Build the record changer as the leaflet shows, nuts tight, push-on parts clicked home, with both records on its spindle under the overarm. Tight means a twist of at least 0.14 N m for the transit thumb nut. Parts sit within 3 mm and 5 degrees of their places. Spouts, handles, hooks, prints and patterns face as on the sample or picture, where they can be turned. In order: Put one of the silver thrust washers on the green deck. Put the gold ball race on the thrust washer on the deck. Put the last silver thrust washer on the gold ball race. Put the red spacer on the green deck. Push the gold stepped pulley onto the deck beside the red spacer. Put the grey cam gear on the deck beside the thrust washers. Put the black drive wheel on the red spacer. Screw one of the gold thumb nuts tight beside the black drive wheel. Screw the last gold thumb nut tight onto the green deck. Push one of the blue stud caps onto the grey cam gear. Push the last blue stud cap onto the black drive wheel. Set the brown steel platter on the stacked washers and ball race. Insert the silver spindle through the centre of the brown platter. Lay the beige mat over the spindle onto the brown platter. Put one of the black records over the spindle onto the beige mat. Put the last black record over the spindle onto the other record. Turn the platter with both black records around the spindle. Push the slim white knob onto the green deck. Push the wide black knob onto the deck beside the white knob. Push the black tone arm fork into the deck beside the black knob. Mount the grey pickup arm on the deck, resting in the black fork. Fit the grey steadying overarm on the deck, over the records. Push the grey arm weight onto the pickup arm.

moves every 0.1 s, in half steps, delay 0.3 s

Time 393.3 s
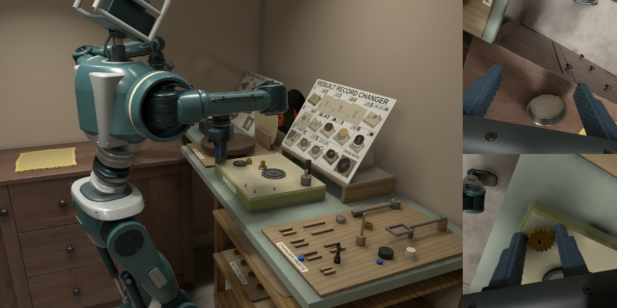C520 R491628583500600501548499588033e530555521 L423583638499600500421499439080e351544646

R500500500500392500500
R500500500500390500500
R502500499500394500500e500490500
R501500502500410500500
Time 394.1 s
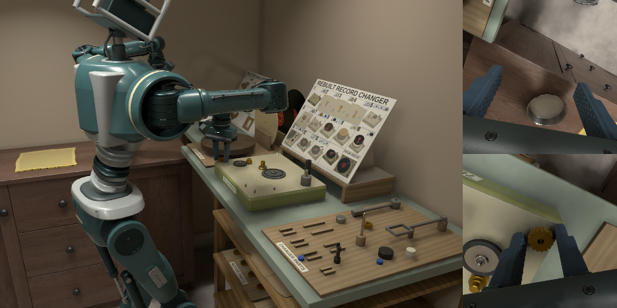C520 R491627583500600501411500546033e529554521 L424583638499600500421499439080e351543646

hold
hold
R499500498500504500500
R499500498500526500495
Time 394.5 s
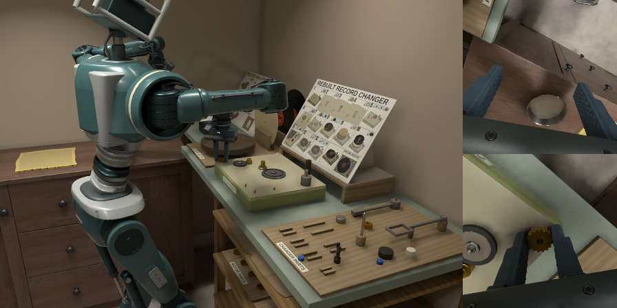C520 R491628583500600500404500529027e529554521 L423583638499600500421499439080e351544646

R499500498500552500500
R499500498500580500500
R499500498500598500500
R499500498500606500500
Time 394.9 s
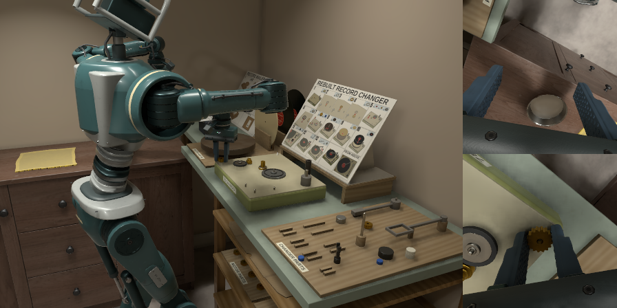C520 R491628583500600501406500535026e529554521 L424583638499600500421499439080e351543646

R499500498500610500500e501500502
R499500498500610500500
R499500498500610500500
R499500498500610500500
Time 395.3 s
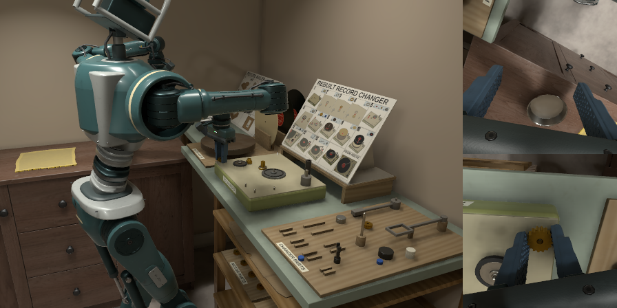C520 R491628583500600501438499578026e530555521 L424583638499600500421499439080e351543646

R499500498500608500500
R499500498500610500500e502498499
R499500498500610500500
R499500498500610500500
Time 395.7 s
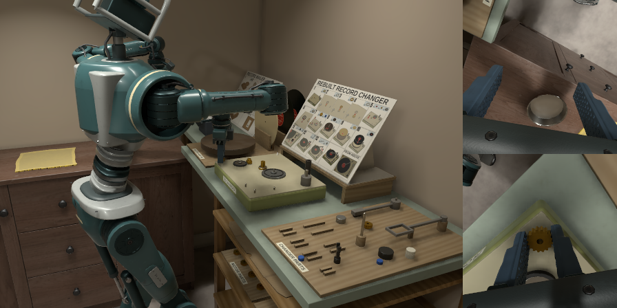C520 R491628583500600501520499598026e530556521 L424583638499600500421499439080e351543646

R499500498500608500500
R499500498500610500500
R499500498500610500500
R499500498500610500500
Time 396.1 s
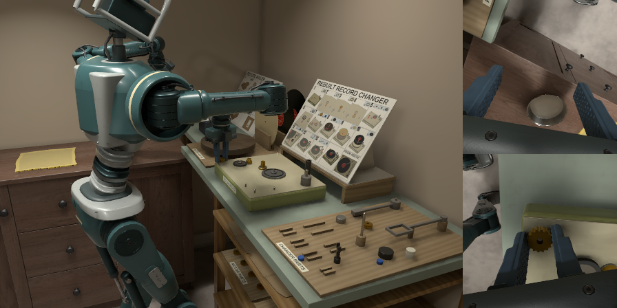C520 R491628583500600501583500556026e530556521 L424583638499600500421499439080e351544646

R499500498500608500500e500500500
R499500498500608500500
R499500498500610500500
R499500498500610500500
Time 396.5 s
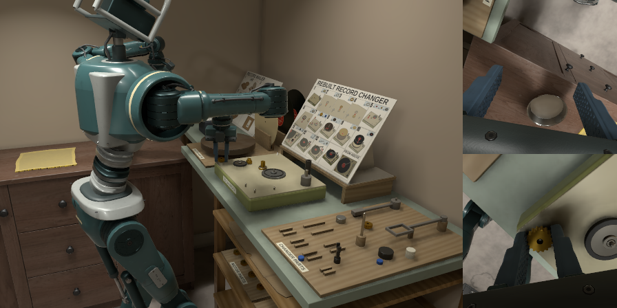C520 R491628583500600501598500482026e530558520 L424583638499600500421499439080e351544646

R499500498500610500500
R499500498500610500500
R499500498500608500500
R499500498500610500500e500500500
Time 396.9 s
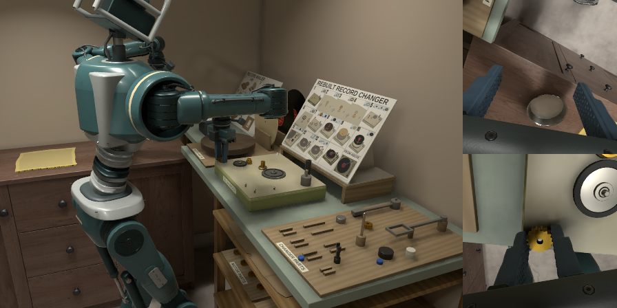C520 R492628583500600501558501419026e530558520 L424583638499600500421499439080e351544646

R499500498500606500500
R499500498500592500500
R499500498500570500500
R499500498500542500500
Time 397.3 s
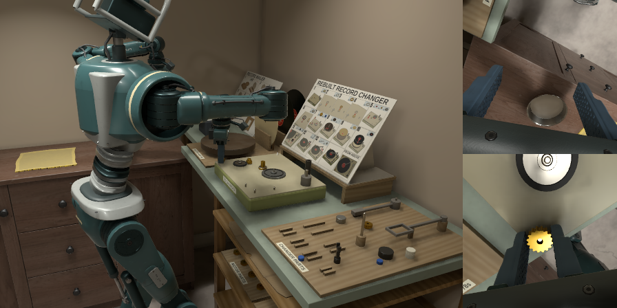C520 R492628583500600501494501400026e530559520 L423583638499600500421499439080e351544646

hold
hold
hold
R499500498500500500510
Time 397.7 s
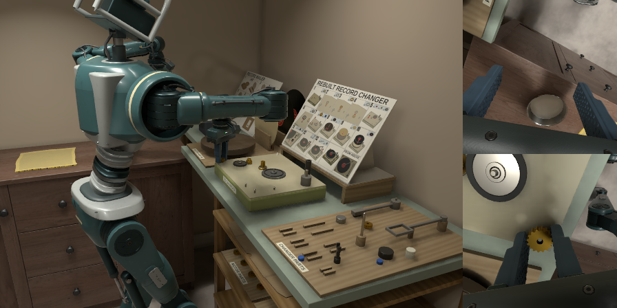C520 R492628583500600501438500422026e530560520 L424583638499600500421499439080e351544646

R499500498500500500507
hold
hold
R499500503500486500500
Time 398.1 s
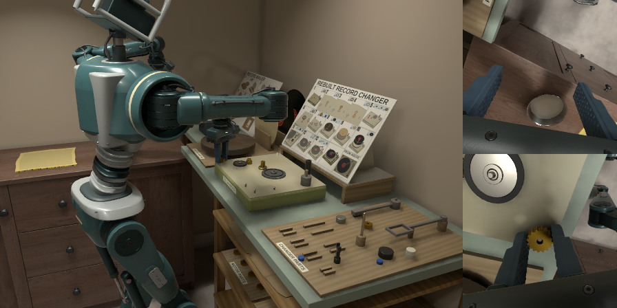C520 R492628583500600501436500423027e530560520 L424583638499600500421499439080e351544646

R501500502500460500500
R500500500500434500500
R500498500500410500500
R500498500500398500500
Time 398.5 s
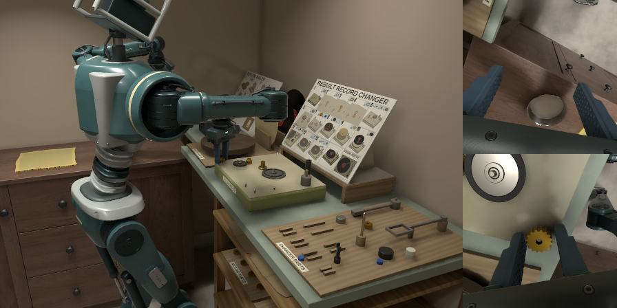C520 R491628583500600500439500421033e530560520 L424583638499600500421499439080e351544646

R500498500500392500500
R500500500500392500500e498488505
R500500500500392500500
R500500500500392500500
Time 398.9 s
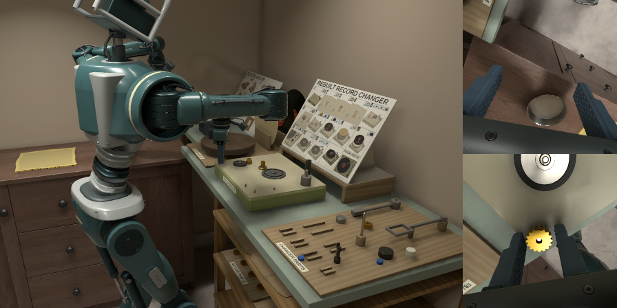C520 R491628583500600500493500400033e530559520 L423583638499600500421499439080e351544646

R500500500500392500500
R500500500500392500500
R500500500500392500500
R500500500500392500500
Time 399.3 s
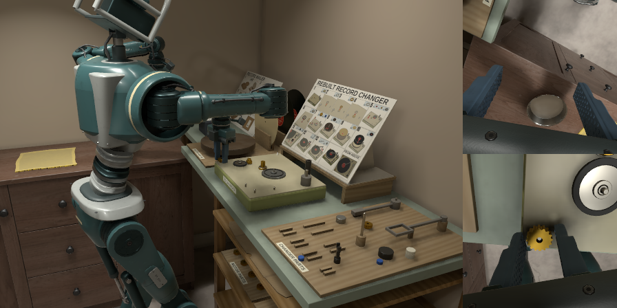C520 R491628583500600500565500424033e530558520 L423583638499600500421499439080e351544646

R500500500500392500500
R500500500500392500500e499490503
R500500500500392500500
R500500500500392500500
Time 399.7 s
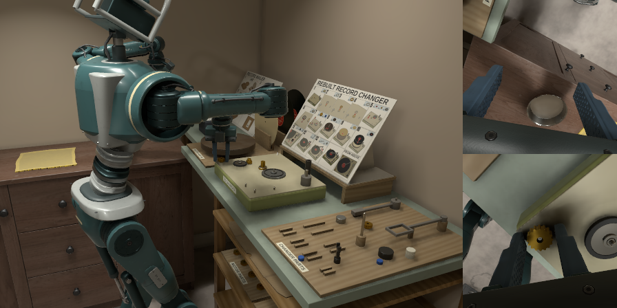C520 R491628583500600501600500501033e530557520 L423583638499600500421499439080e351544646

R500500500498392501500
R500500500498392501500
R500500500500394500500
R500500500500394500500
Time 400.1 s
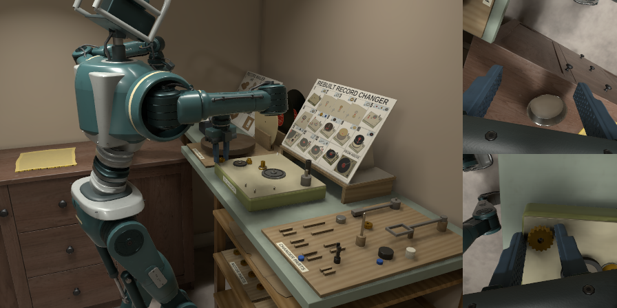C520 R491628583500600501571499570033e530556520 L423583638499600500421499439080e351544646

R502500499500392500500
R500500500500390500500
R500500500500392500500e500490500
R500500500500402500500
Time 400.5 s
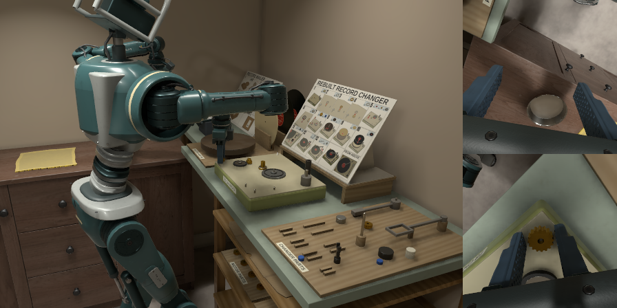C520 R491628583500600500502500600033e530556521 L423583638499600500421499439080e351544646

R500500500500418500500
R500502500500444500495
R500500500500474500500
R500500500500494500495
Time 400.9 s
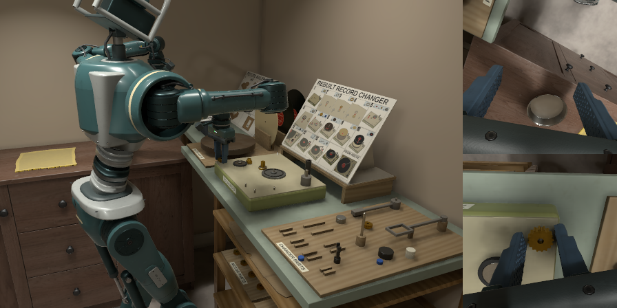C520 R491628583500600501435500576033e529554521 L423583638499600500421499439080e351544646

hold
hold
hold
R500500500500514500495
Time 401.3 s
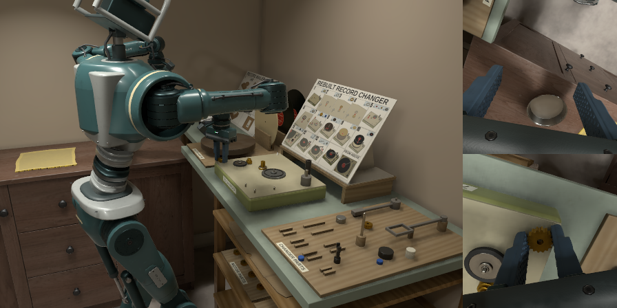C520 R491628583500600501422500563026e529554521 L423583638499600500421499439080e351544646

R500500500500538500500
R500500500500566500500
R502500499500590500500
R502500499500602500500
R502500499500606500500e502500499
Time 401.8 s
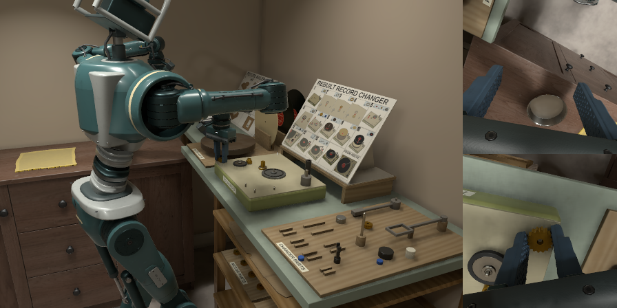C520 R491628583500600501431499572026e529555521 L423583638499600500421499439080e351544646

R502500499500608500500
R502500499500608500500
R502500499500610500500
R501500497500608500500
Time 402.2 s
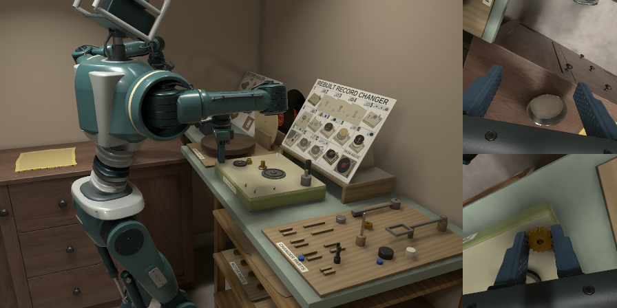C520 R491628583500600501482499598026e529555521 L423583638499600500421499439080e351544646

R501500497500608500500e499498503
R501500497500606500500
R501500497500608500500
R501502497500610500500
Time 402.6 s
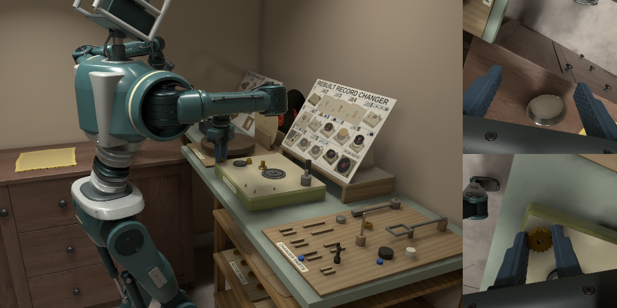C520 R491628583500600501557499582026e530557520 L423583638499600500421499439080e351544646

R500502496500608500500
R500502496500608500500
R498502496498608501500
R498502496498606501500
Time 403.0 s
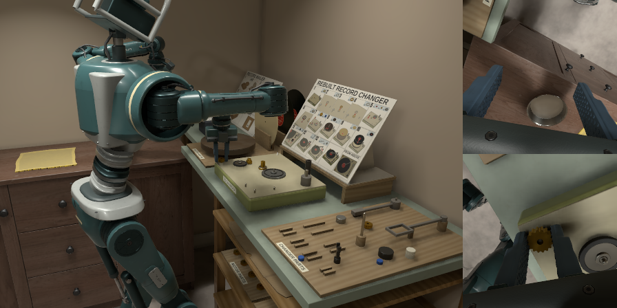C520 R491628583500600501600500510026e530557520 L423583638499600500421499439080e351544646

R498502496498608501500e499498503
R498502496500608500500
R498502496500608500500
R497502497501608502500
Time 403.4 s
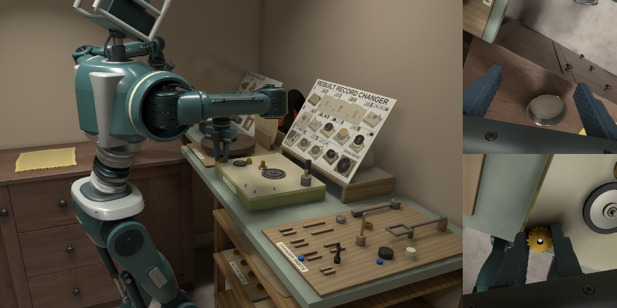C520 R492628583500600501578500438026e530558520 L424583638499600500421499439080e351544646

R497502499499606503500
R497502499499606503500
R497502499500598500500
R497502499500582500500
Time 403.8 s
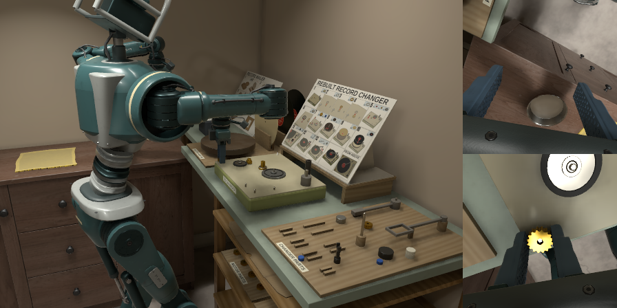C520 R492628583501600501521501402026e530559520 L424583638499600500421499439080e351544646

R497502499500556500500
hold
R497502499500506500500
hold
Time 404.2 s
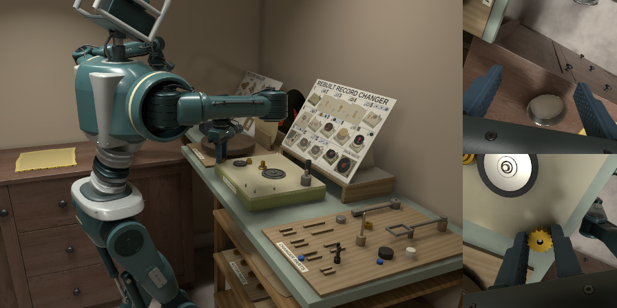C520 R492628583501600501446501416026e530560520 L424583638499600500421499439080e351544646

hold
R498502501500500500510
R498502501500500500507
hold
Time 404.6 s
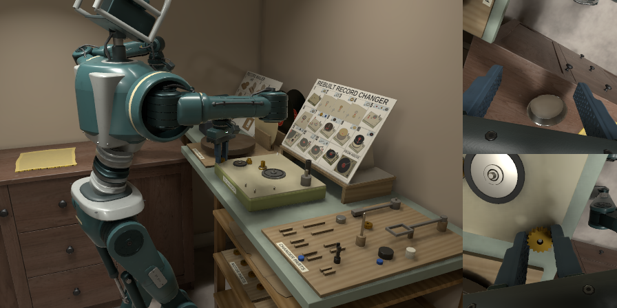C520 R492628583501600501437501423026e530561520 L424583638499600500421499439080e351544646

hold
R500500500500486500500
R500500500500462500500
R500498500500434500500
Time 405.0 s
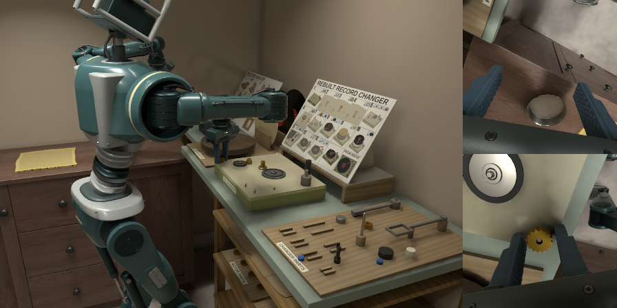C520 R491628583501600500436501423033e530561520 L423583638499600500421499439080e351544646

R500498500500410500500
R500498500500396500500e499488503
R500500500500392500500
R500500500500392500500
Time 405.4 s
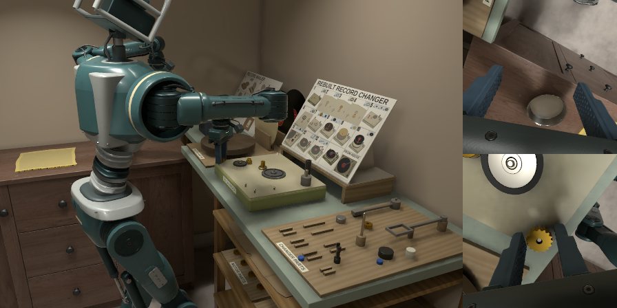C520 R491628583501600501465501406033e530560520 L423583638499600500421499439080e351544646

R500502500498392501500
R500500500498392501500
R500500500500392500500
R502500499500394500500
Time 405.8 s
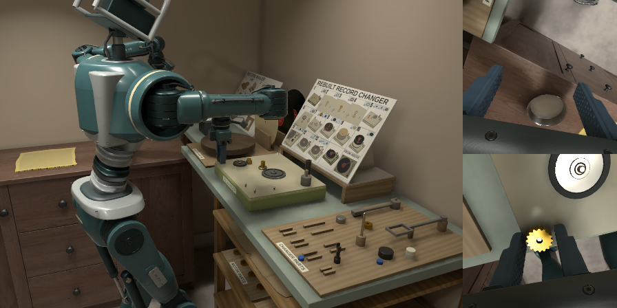C520 R491628583500600501540501409033e530559520 L423583638499600500421499439080e351543646

R502500499500394500500
R500500500500392500500
R500498500500392500500e501486502
R500498500500392500500
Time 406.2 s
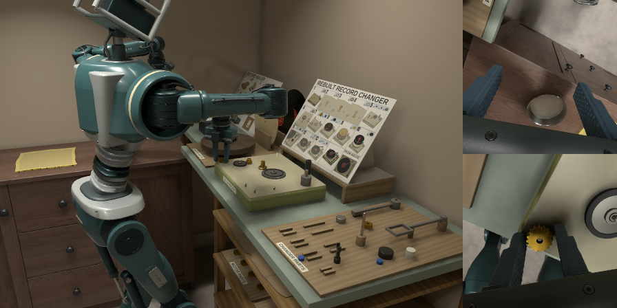C520 R491628583500600500589500454033e530558520 L423583638499600500421499439080e351544646

R500500500500392500500
R500500500500392500500
R500500500500392500500
R500500500500392500500
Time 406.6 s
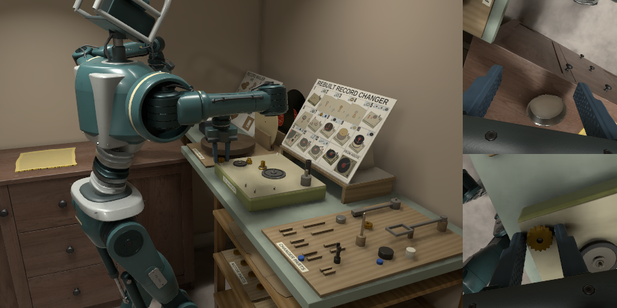C520 R491628583500600501592499538033e530556520 L423583638499600500421499439080e351544646

R500500500500394500500
R500500500498394501500
R500500500498392501500e499492503
R500500500500390500500
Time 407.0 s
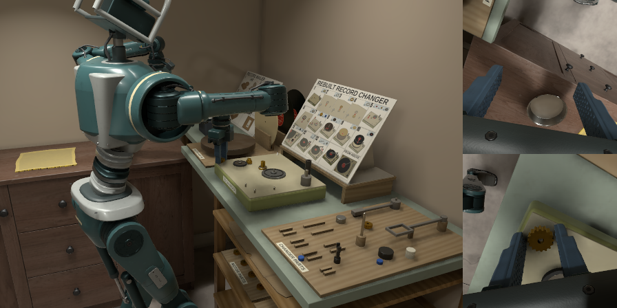C520 R491628583500600501539499592033e530556520 L424583638499600500421499439080e351544646

R500500500500394500500
R500502500500404500500
R500500500500418500500
R500500500500444500495
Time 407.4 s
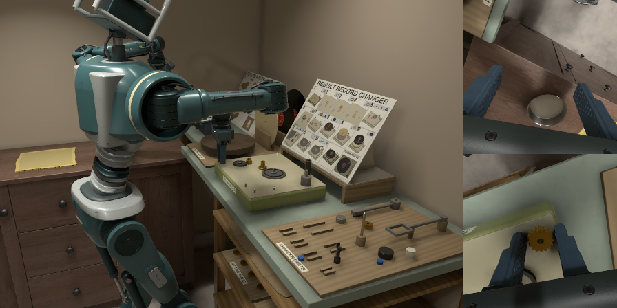C520 R491628583500600501464499593033e529555521 L423583638499600500421499439080e351544646

R500500500500474500500
hold
R500500500500500500495
hold
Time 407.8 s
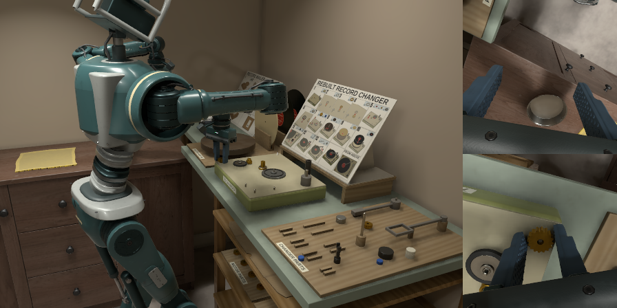C520 R491628583500600501424500565031e529555521 L423583638499600500421499439080e351544646

hold
R500500500500514500500
R500500500500536500495
R500500500500564500500
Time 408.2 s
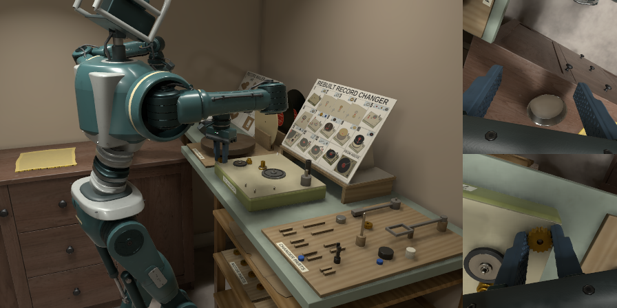C520 R491628583500600501422500563026e529555521 L423583638499600500421499439080e351544646

R500500500500588500500
R500500500500600500500e500498500
R502500499500604500500
R502500499500604500500
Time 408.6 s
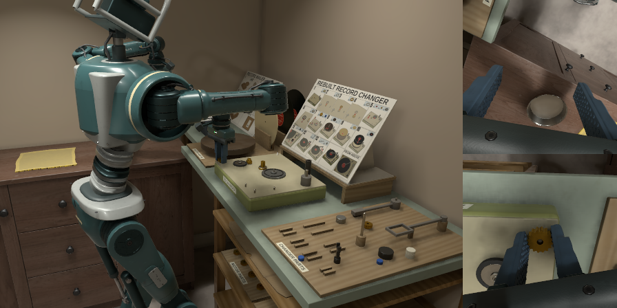C520 R491628583500600501440499580026e529555521 L423583638499600500421499439080e351544646

R502500499500606500500
R501500497500606500500
R501500497500606500500e500502500
R501500497500606500500
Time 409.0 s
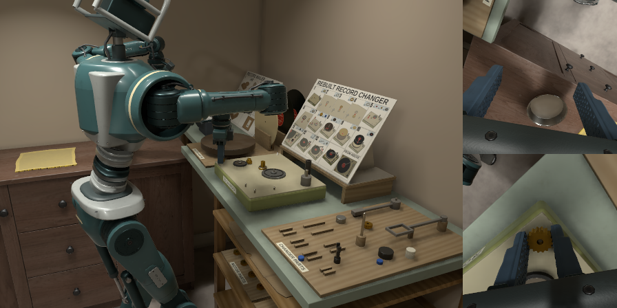C520 R491628583500600501509499600026e529556521 L423583638499600500421499439080e351544646

R501502497500606500500
R501502497500606500500
R501502497500604500500
R501502497500604500500e500498500
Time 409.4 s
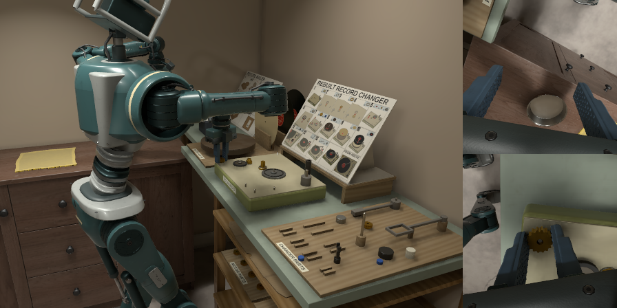C520 R491628583500600501581500559026e530556520 L423583638499600500421499439080e351544646

R499502498500606500500
R499502498498606501500
R498502496498606501500
R498502496500604500500
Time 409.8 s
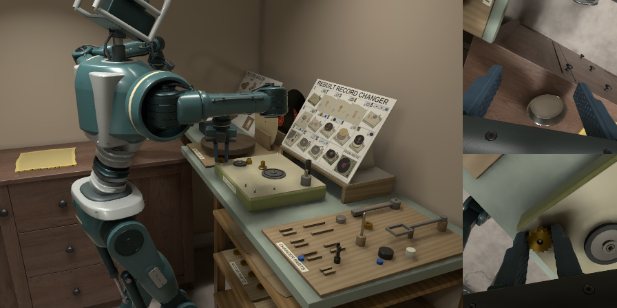C520 R492628583500600501599500488026e530557520 L423583638499600500421499439080e351544646

R499502498500604500500
R499502498498596501500
R499502498498582501500
R499502498500554500500
